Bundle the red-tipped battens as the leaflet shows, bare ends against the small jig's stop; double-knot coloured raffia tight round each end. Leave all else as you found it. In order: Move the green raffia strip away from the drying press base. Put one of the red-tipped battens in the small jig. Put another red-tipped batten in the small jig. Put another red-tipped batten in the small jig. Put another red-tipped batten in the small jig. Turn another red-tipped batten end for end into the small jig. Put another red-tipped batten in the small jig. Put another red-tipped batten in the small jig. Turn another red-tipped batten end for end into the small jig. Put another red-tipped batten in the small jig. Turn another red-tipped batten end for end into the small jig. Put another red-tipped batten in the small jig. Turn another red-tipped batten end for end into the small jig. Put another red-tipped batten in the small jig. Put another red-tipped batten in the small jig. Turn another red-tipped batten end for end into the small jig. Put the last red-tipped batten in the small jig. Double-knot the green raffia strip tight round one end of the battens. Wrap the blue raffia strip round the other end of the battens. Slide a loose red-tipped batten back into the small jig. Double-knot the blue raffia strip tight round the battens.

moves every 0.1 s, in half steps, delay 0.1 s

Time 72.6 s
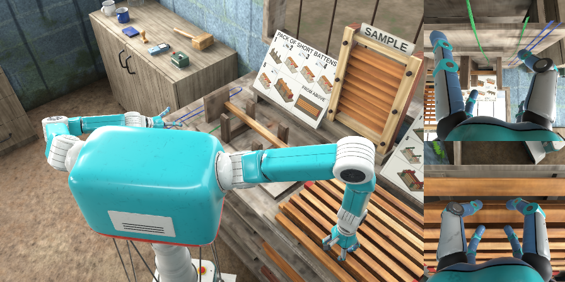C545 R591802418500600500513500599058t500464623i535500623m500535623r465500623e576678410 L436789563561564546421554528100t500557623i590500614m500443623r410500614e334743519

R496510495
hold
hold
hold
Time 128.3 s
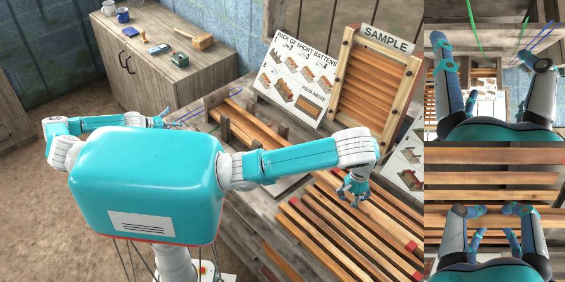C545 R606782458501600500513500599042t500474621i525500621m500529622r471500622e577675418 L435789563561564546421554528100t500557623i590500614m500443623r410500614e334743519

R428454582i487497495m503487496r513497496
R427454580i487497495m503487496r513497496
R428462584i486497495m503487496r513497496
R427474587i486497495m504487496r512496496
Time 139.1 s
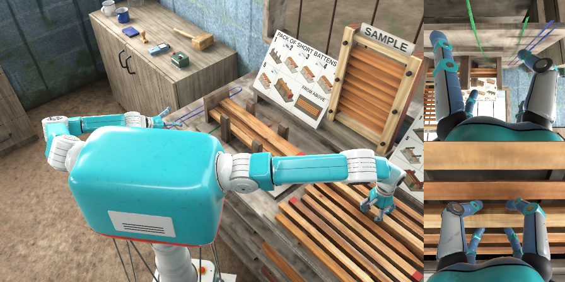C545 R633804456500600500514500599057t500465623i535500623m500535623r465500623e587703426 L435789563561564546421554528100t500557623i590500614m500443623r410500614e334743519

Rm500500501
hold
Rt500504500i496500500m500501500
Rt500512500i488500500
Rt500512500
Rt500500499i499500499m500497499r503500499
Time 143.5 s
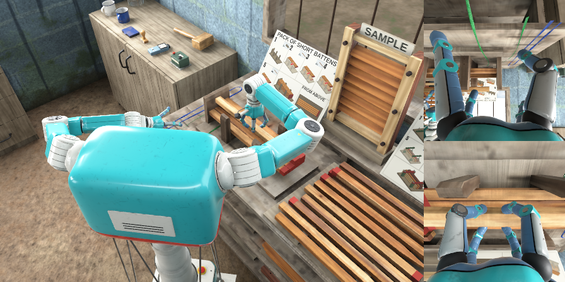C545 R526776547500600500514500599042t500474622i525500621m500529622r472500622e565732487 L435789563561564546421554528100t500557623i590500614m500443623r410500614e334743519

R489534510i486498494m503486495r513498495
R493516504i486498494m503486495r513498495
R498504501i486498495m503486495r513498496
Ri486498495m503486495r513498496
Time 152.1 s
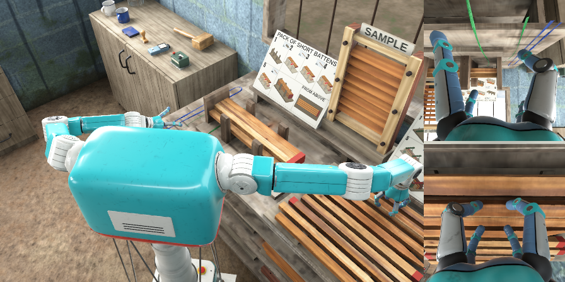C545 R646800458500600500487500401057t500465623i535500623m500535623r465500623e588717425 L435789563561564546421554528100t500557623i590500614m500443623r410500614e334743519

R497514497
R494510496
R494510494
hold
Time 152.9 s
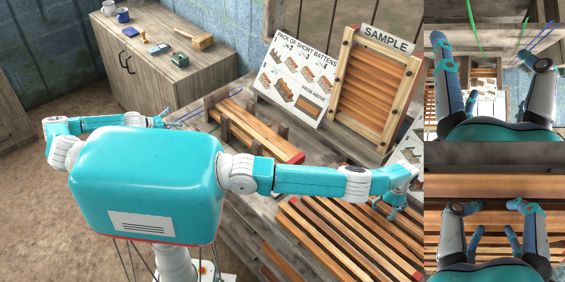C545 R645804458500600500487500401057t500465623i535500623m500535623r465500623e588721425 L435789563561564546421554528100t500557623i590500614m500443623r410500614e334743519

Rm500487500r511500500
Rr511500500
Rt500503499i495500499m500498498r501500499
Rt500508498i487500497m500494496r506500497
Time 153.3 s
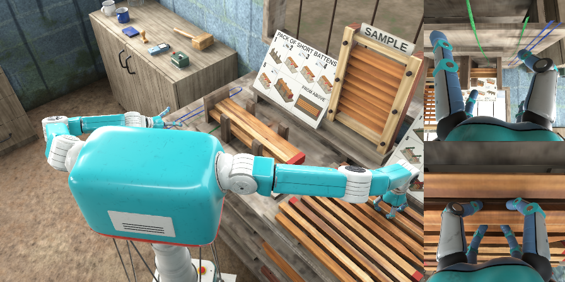C545 R645804458500600500487500401046t500465623i535500623m500525624r474500623e588721425 L435789563561564546421554528100t500557623i590500614m500443623r410500614e334743519

Rt500514496i480500494m500487493r512500494
Ri481500494m500484493r514500494
Ri484500494
hold
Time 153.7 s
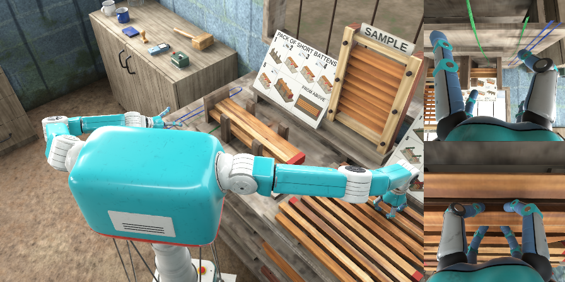C545 R645804458500600500487500401041t500470622i530500622m500524621r475500621e588721425 L435789563561564546421554528100t500557623i590500614m500443623r410500614e334743519

Ri484501495r513501495
Ri485501495r513501495
Ri485501495m499485494r513501495
Ri484501495m499485494r513501495e501486508
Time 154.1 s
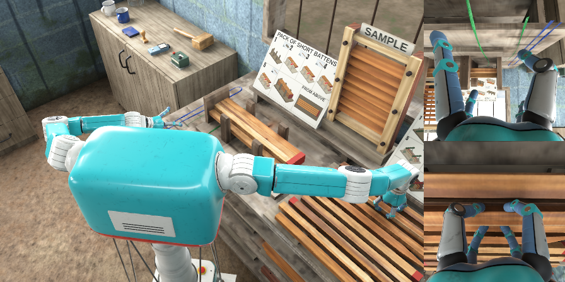C545 R645804458500600500487500401041t500470622i530500622m500524621r476500621e588721425 L435789563561564546421554528100t500557623i590500614m500443623r410500614e334743519

Ri484502495m499485494r513502495
Ri484502495m499486494r512502495e502484514
Ri484502494m499486494r512502495
Ri484502494m499486494r513502495e502486514
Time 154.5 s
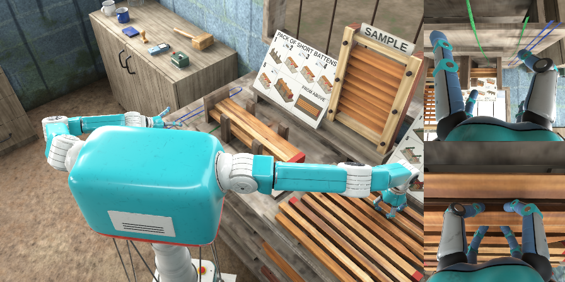C545 R645804458500600500487500401041t500470622i530500622m500524621r476500621e588718427 L435789563561564546421554528100t500557623i590500614m500443623r410500614e334742519

Ri484503494m499486494r513503495
Ri484503495m499486494r513503495e502488514
R497494499i484503494m498486494r513503495
R497484499i484503494m498486494r513503495
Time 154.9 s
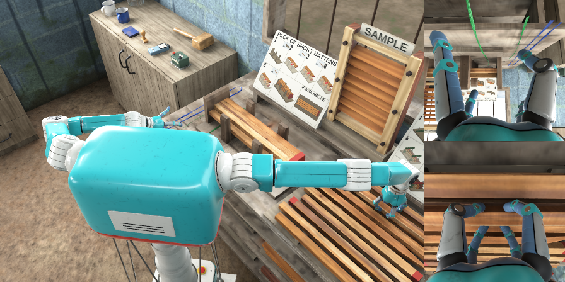C545 R645804458500600500487500401041t500470622i530500622m500524621r476500621e588715429 L435789563561564546421554528100t500557623i590500614m500443623r410500614e334742519

R495472497i484504494m498486494r513503494
R491458497i484504494m498486494r513504494
R477452495500498500500i484504494m498486494r513504494
R455454491500494500500i484504494m498486494r513504494
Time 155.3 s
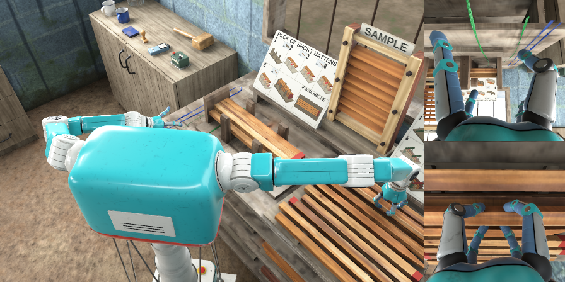C545 R644799458500600500487500401041t500470622i530500622m500524621r476500621e588710428 L436789563561564546421554528100t500557623i590500614m500443623r410500614e334742519

R430458485500490500500i484504494m498486494r513504494
R412460480500488500500i485504494m498486494r513504494
R403460481500482500500i485504494m498485494r513504494
R406464482501470502500i485504494m498485494r513504494e467420488
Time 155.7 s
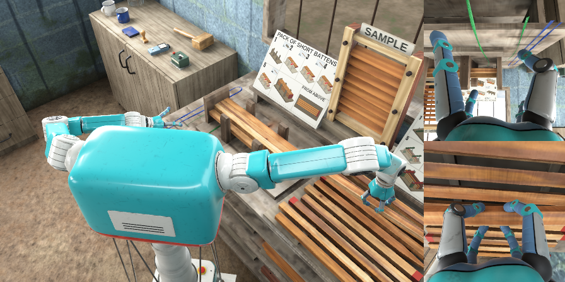C545 R627790455501600500496500400041t500470622i530500622m500524621r476500621e584690424 L436789563561564546421554528100t500557623i590500614m500443623r410500614e334742519

R414472481499458503500i485505494m498485494r513504494
R428480485501450502500t500509497i485505494m498485494r513504494
R441486485500446500500i485505495m498485494r513505495
R446486488500444500500i485505495m498485494r513505494
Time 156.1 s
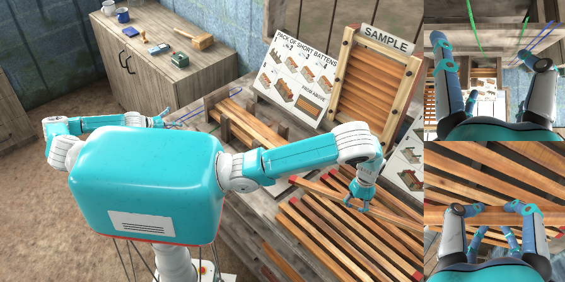C545 R610785452501600500528500404041t500470622i530500622m500524621r476500621e578675422 L435789563561564546421554528100t500557623i590500614m500443623r410500614e334743519

R447486492500444500500i485505495m498485494r513505494
R451484503501446502500i485505495m497485494r513505494
R457480516501446502500i485505495m497485494r513505494
R464478531500446500500t500508497i485505495m497485494r514505494
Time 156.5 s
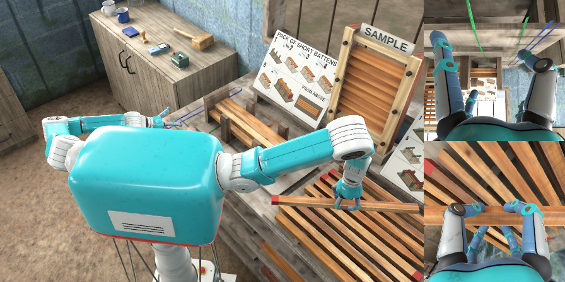C545 R599782452500600500565500424041t500470622i530500622m500524621r476500621e574669420 L435789563561564546421554528100t500557623i590500614m500443623r410500614e334743519

R466478538500446500500i485505495m497485494r514505494
R469476540500446500500i485506495m497485494r514505494
R469476540500446500500i485506495m497485494r514505494
R467476540500446500500t500508498i485506495m497485494r514505494
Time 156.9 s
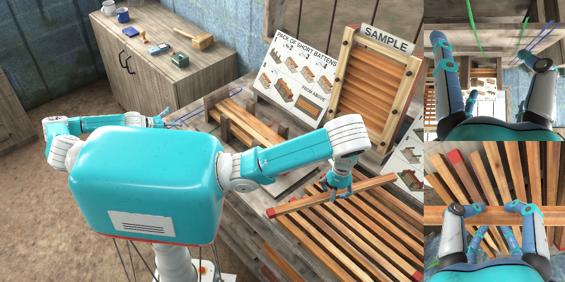C545 R593778459500600500588500452041t500470622i530500622m500524621r476500621e572667420 L435789563561564546421554528100t500557623i590500614m500443623r410500614e334743519

R466478538500444500500i485506495m497485494r514506494
R466478538500444500500i485506495m497485494r514506494
R467476542501446502500i485506495m497486494r514506494
R466478545501446502500i485506495m497486495r514506494
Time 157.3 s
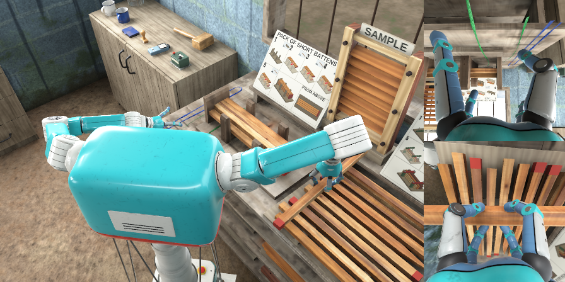C545 R585774469501600500600499498041t500470622i530500622m500524621r476500621e573668420 L435789563561564546421554528100t500557623i590500614m500443623r410500614e334743519

R463484550500446500500i485506495m497486494r514506494
R462488558500446500500i485506495m497486494r514506494
R460490565502446499500i486506495m497486494r514506494
R459492570502446499500i486507495m497486494r514506494
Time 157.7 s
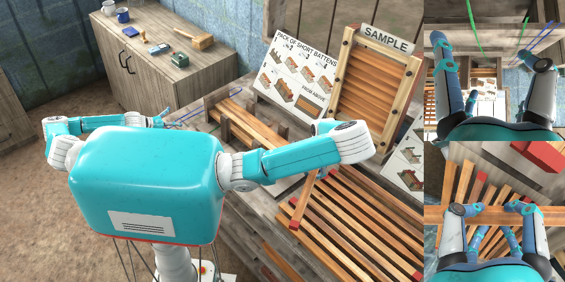C545 R577771481500600500592500538041t500470622i530500622m500524621r476500621e577674422 L435789563561564546421554528100t500557623i590500614m500443623r410500614e334743519

R458492570500446500500i486507495m497485494r514506494
R457492569500446500500i486507495m497485494r514506494
R456494571500446500500i486507495m497486495r514506494
R451494575502446499500i486507495m497486495r514506494
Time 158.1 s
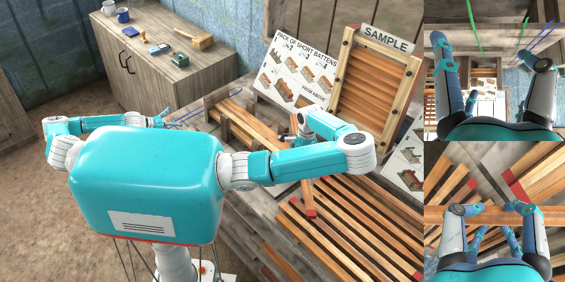C545 R568770497500600500569500572041t500469622i530500622m500523621r476500621e585692429 L435789563561564546421554528100t500557623i590500614m500443623r410500614e334743519

R443494577502450499500i486507495m497486495r514507494
R432494581500460500500i486507495m497486494r514507493
R422494584500470500500i486507495m497486494r514507493e478564614
R418496585500474500500i486507495m497486494r514507493
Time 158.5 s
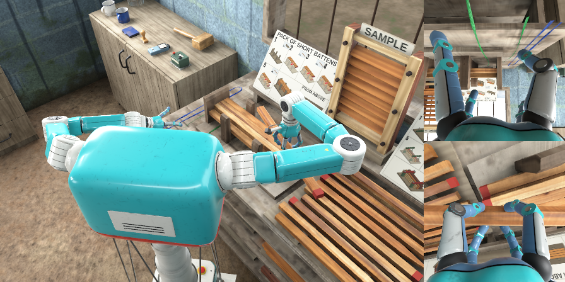C545 R555770515500600500541500591041t500469622i530500622m500523622r476500621e587713447 L435789563561564546421554528100t500557623i590500614m500443623r410500614e334743519

R416496586502476499500i486507495m497486495r514507494
R416496584502476499500i486507495m496486495r514507494
R419500583500476500500i486507495m496486495r514507494
R424514577500478500500i486507495m496486494r514507494
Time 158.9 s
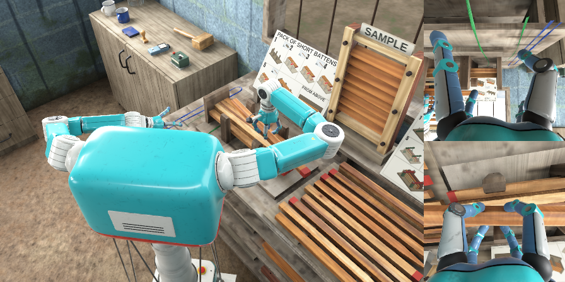C545 R537770534500600500523500597041t500469622i530500622m500523622r476500621e579723472 L435789563561564546421554528100t500557623i590500614m500443623r410500614e334743519

R434532568502484499500i486507495m496486494r514507494
R455550548502492499500i486507495m496486494r514507494
R474558529i486507495m496487495r514507494
R485550518i486507495m496487495r514507494
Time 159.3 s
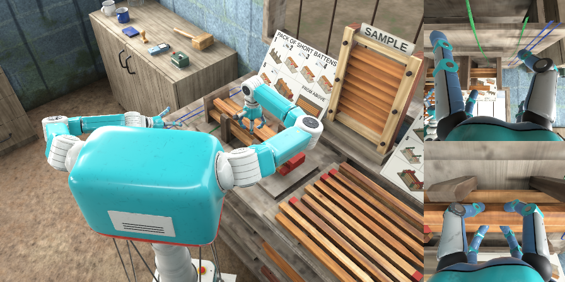C545 R526777547501600500513500599041t500469622i530500622m500523622r476500621e566729488 L435789563561564546421554528100t500557623i590500614m500443623r410500614e334743519

R490532509i486507495m496487494r514507493
R495512504i486507495m496486494r514507493
Ri486507495m496486494r514507493
Ri486507495m496487495r514507494
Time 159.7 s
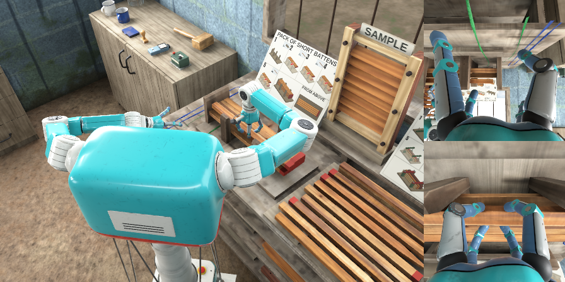C545 R523786550501600500514500599041t500469622i530500622m500523622r476500621e562733490 L435789563561564546421554528100t500557623i590500614m500443623r410500614e334743519

Ri486507495m496487495r514507494
Ri486507495m496487495r514507494
Ri486507495m496486494r514507494
R488498502500498500500i486507495m496486494r514507494
R473500507i486507495m496486495r514507494
R473506509i486507495m496487495r514507494
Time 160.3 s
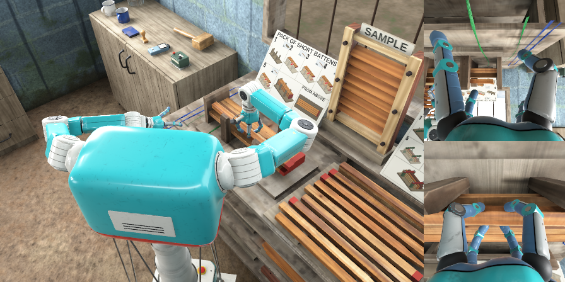C545 R523786550501600500514500599041t500469622i530500622m500523622r476500621e562734490 L435789563561564546421554528100t500557623i590500614m500443623r410500614e334743519

R485514507i486507495m496487495r514507494
R494514502i487507495m496488495r514507494
R496510499i487507496m496487495r514507494
Ri487507496m496487495r514507494
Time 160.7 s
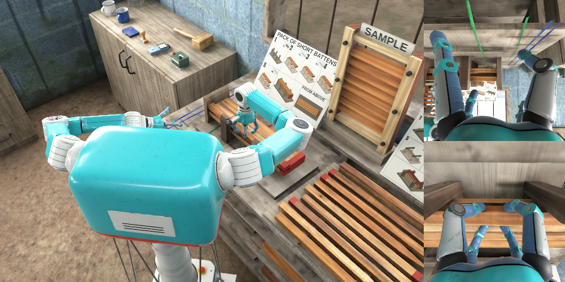C545 R519789552501600500513500599041t500469622i530500622m500524622r476500621e559735492 L436789563561564546421554528100t500557623i590500614m500443623r410500614e334743519

R497500499i487507496m496490497r514507494
Ri487507496m496490497r514507494
Ri487507496m496490497r514507494
Rt500508497i488503496m497491497r513503495
Rt500503499i494503499m499496499r506503498
Rt500499500i501500500m500501500r499500500
Rt500498500i502500500m500502500r498500500
Rt500497500i503500500m500503500r497500500
Rt500496500i504500500m500504501r497500500
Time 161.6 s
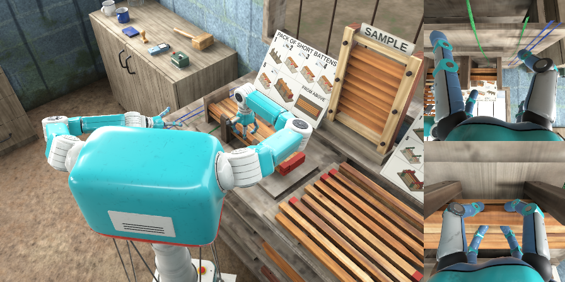C545 R519789553501600500513499599043t500468622i532500622m500524622r475500621e559736492 L435789563561564546421554528100t500557623i590500614m500443623r410500614e334743519

Rm500504501r497500500
Rt500499500i502500500m500504501r497500500
R499500498t500501500i499500500m500505501
Rr499500500
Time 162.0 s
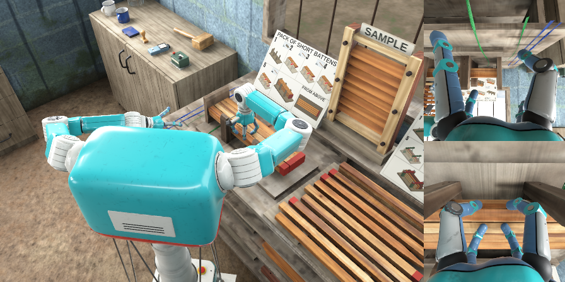C545 R519790553501600500513500599049t500464622i535500622m500526621r471500621e558736492 L435789563561564546421554528100t500557623i590500614m500443623r410500614e334743519

Rm500505501
Rm500505501
Rm500505502
Rm500505502
R501502497
R502508499m500505502 L500496500
R502516499e497524499 Le499506503
R501526497m500506502e495540497 L500496500e497512505
R501538497e495548497 Le496514506
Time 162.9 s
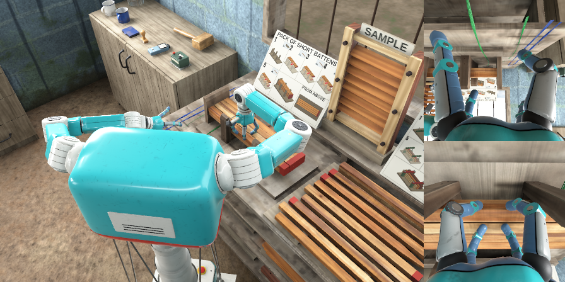C545 R518790553501600502513498599049t500465622i534500622m500527621r471500620e558737492 L435789563561564546421554528100t500557623i590500614m500443623r410500614e334743520

R501550497e494552496 L501496502e496512508
R501566496m500508505r500500503e494560496 Le497514509
R502580493m500509506e494568494 Le497516509
R504502505500500500500t500501500i499500500r500500506
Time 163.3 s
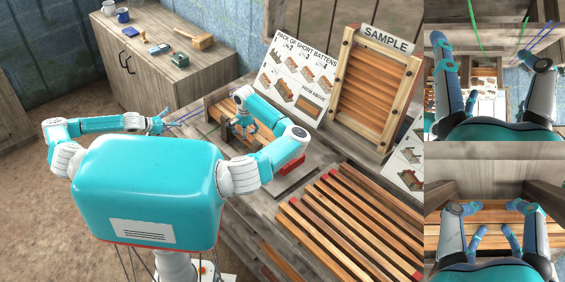C545 R518791553502600504513495599047t500465622i534500622m500526617r472500617e558744493 L435788562561564547421554529100t500557623i590500614m500443623r410500614e333746521

R504504505m500510508r499500506
Rm500511506
R502512499r498500503
Rr497500502
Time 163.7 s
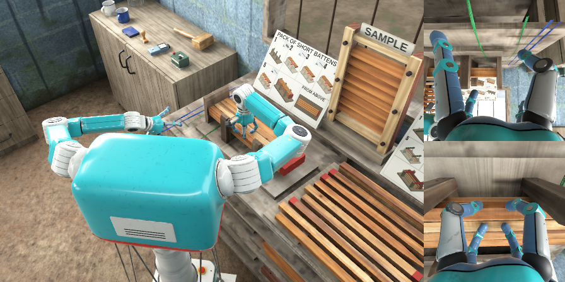C545 R519789554503600506513494599048t500466622i534500622m500527623r473500622e558743493 L435789563561564546421554529100t500557623i590500614m500443623r410500614e333746521

R502512499496500501500t500501500m500509503r498500502
R502502499494500500500m500510503
R504488499492500501500m500510502r497500501
R506466498492502502500
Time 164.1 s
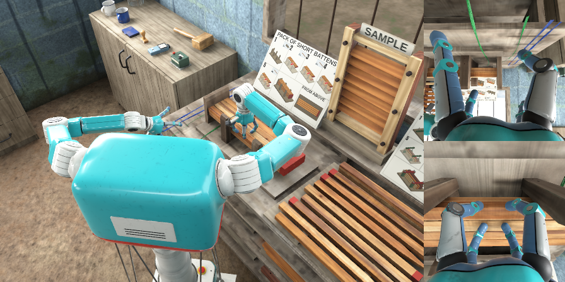C545 R519789554503600504513496599048t500467622i533500622m500528624r473500623e558743493 L435789563561564546421554528100t500557623i590500614m500443623r410500614e333746521

R510446493493502504500m500504499r497500499
R525438479495500504500t500499500i501500500m500501498r496500499e527462491
R546438468497500503500t500499501i501500501m500499498r495500500e546452475
R573452451499500503500t500498501e565460448
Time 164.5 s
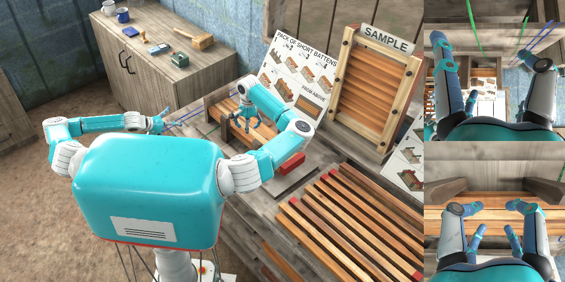C545 R523778552500600499514501599056t500466622i534500622m500535624r469500622e560738493 L435789563561564546421554528100t500557623i590500614m500443623r410500614e333746521

R589466436i501500501
R596482425r498500500
R596492419
R595496417
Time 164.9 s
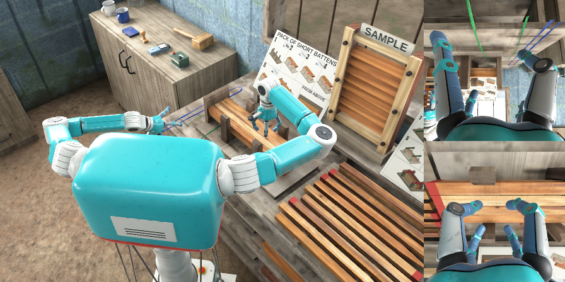C545 R542772537499600499514501599057t500465623i535500623m500535623r466500623e575731478 L435789563561564546421554528100t500557623i590500614m500443623r410500614e333746521

R595498417
R596502419 L499498498
R599506422
R601514428
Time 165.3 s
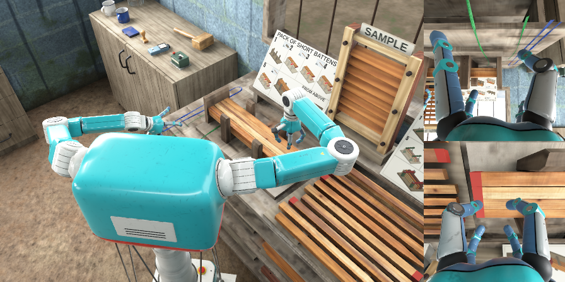C545 R563773519499600499513501599057t500465623i535500623m500535623r465500623e586724454 L435789563561564546421554528100t500557623i590500614m500443623r410500614e333746521

R603522433
R604528437
R604528437
R604528437
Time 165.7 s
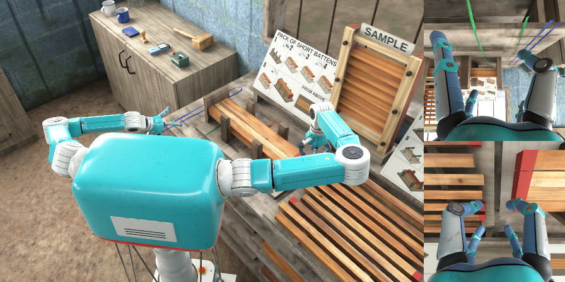C545 R582777506500600499513501599057t500465623i535500623m500535623r465500623e588712435 L435789563561564546421554528100t500557623i590500614m500443623r410500614e333746521

R604528437
R606528437500502500500
R606526437
R609522440501500497500
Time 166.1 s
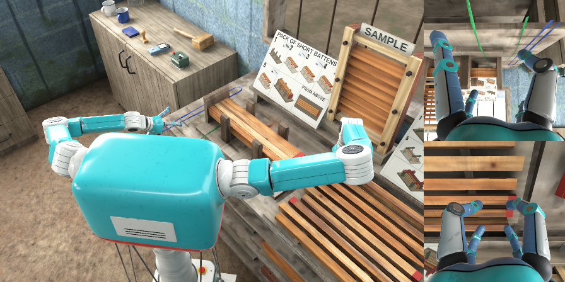C545 R608784490499600499514501599057t500465623i535500623m500535623r465500623e586703428 L435789563561564546421554528100t500557623i590500614m500443623r410500614e333746521

R611516445503498497500
R612512449504500494500
R613508453506500492500
R615506452506500492500
